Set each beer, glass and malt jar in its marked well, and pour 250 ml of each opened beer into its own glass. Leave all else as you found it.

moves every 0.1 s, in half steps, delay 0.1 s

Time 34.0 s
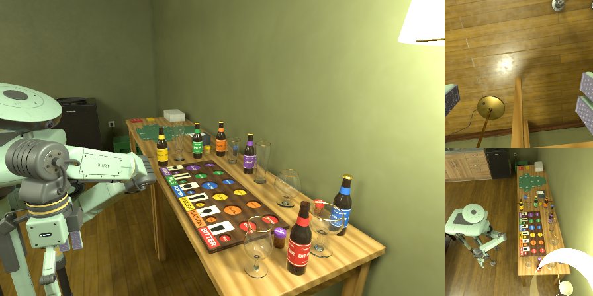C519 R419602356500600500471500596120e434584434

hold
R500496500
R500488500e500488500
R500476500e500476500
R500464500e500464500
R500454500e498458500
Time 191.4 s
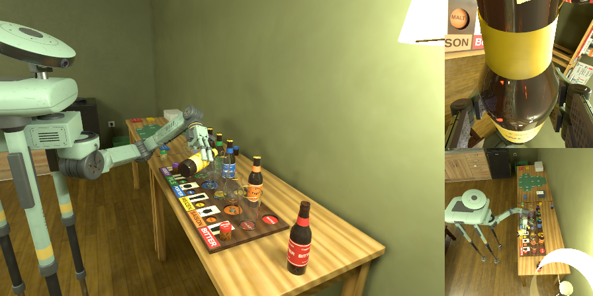C519 R482590478521558421557427462058e400606553

R521478493492480528500
R514484495495486518500
hold
hold
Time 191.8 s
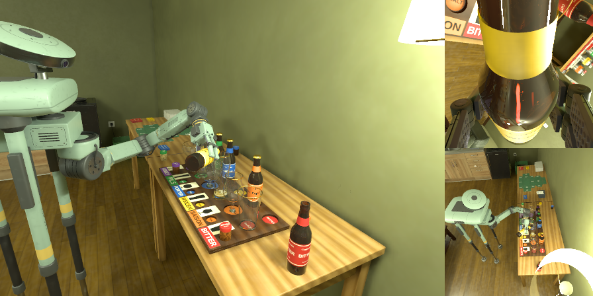C519 R486586477522558421572436473058e402601553

hold
hold
hold
hold
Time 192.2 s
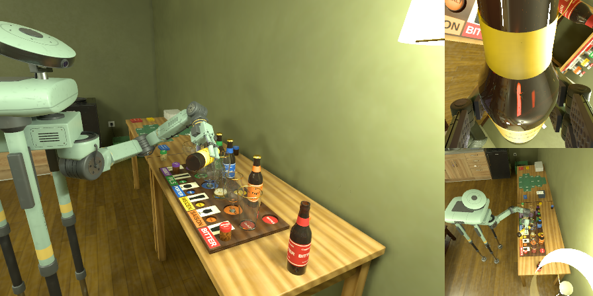C519 R486586477522557421572436473058e402601553

hold
hold
hold
hold
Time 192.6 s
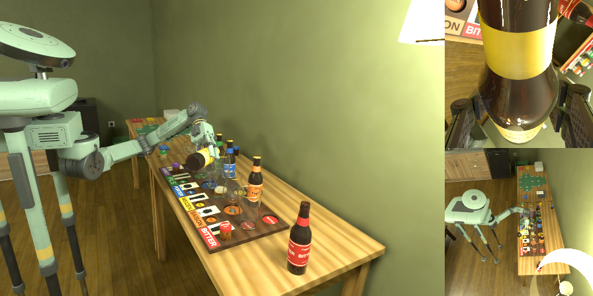C519 R486586477522557421572436473058e402601553

hold
hold
hold
hold
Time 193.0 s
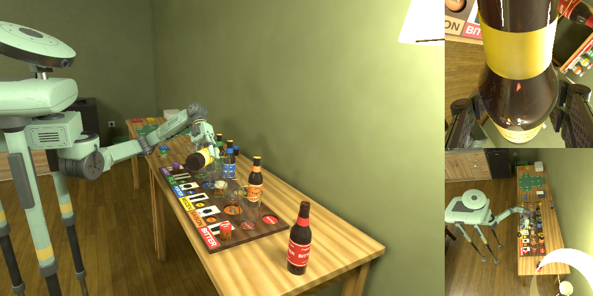C519 R486586477522557421572436473058e402601553

hold
hold
hold
hold
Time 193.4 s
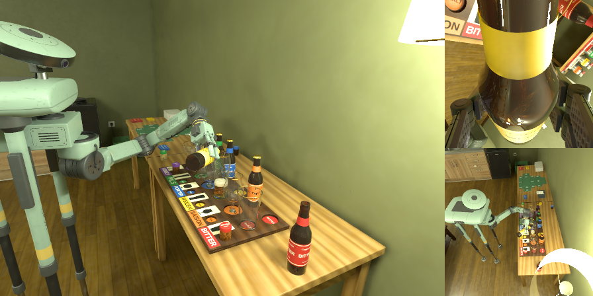C519 R486586477522557421572436473058e402601553

hold
hold
hold
hold
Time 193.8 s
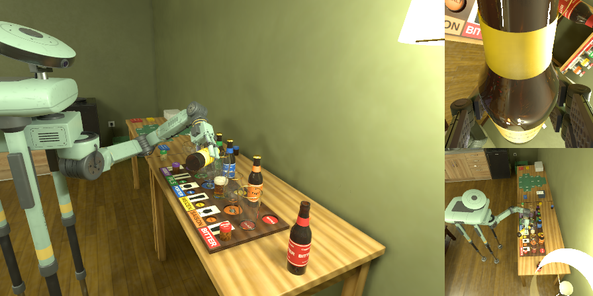C519 R486586477522557421572436473058e402601553

hold
hold
hold
hold
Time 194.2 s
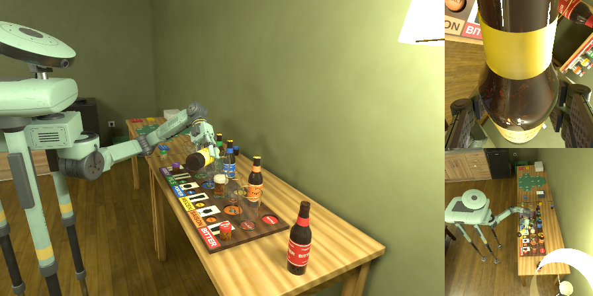C519 R486586477522557421572436473058e402601553

hold
hold
hold
hold
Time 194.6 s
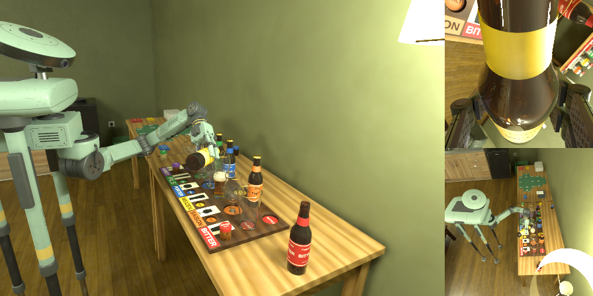C519 R486586477522557421572436473058e402601553

hold
hold
hold
hold
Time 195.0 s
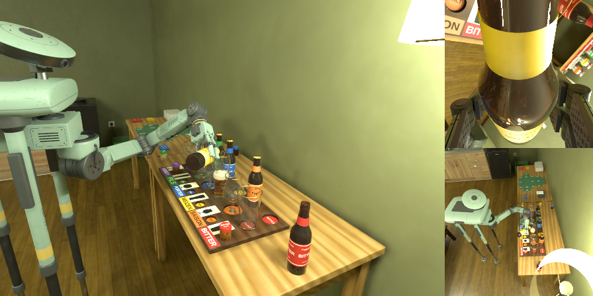C519 R486586477522557421572436473058e402601553

hold
hold
hold
hold
